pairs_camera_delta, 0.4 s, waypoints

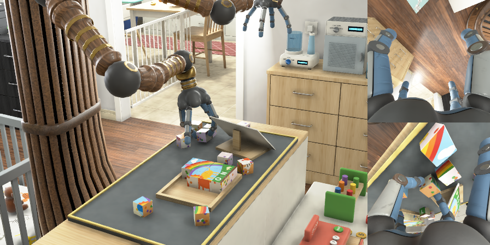R 72 39 1921, 27 95 17, 87 -17 -46, 38, tips 0 -28 179, 139 0 163, 0 29 179, -139 0 164. L 404 -453 2465, 4 93 37, -39 36 -85, 195, tips 0 110 179, 110 0 179, 0 -110 179, -110 0 179. Base. Camera 801, -4 -93 -37

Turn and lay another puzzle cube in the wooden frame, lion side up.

R: position x=-11 y=-4 z=+4 rotation rx=-0.7 ry=-15.4 rz=-6.0 grip=-15 thumb thumb_x=+0 thumb_y=+4 thumb_z=-1 index index_x=-6 index_y=+0 index_z=+5 middle middle_x=+0 middle_y=-6 middle_z=-2 ring ring_x=+4 ring_y=+0 ring_z=+3 | L: position x=+0 y=+0 z=+0 rotation rx=+0.0 ry=+0.0 rz=+0.0 | base forward=+0 left=+0 turn_left=+0.0
